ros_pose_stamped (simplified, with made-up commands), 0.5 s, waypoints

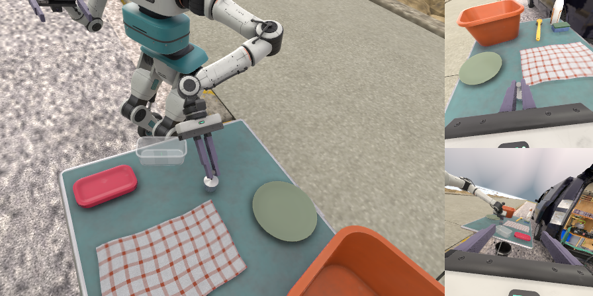R 397 -47 287, 33 94 -7, 94 -32 12, 128. L 460 633 91, 34 68 -65, 90 -44 1, 13. Camera 858 840 708, -60 -29 -74, -57 81 14
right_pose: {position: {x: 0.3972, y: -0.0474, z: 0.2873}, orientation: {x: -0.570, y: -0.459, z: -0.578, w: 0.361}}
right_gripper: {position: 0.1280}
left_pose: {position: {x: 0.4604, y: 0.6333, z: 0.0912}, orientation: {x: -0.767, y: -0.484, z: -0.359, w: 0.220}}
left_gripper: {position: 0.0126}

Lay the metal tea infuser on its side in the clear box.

left_pose: {position: {x: 0.4543, y: 0.5785, z: 0.1450}, orientation: {x: -0.706, y: -0.665, z: -0.231, w: 0.080}}
left_gripper: {position: 0.0081}
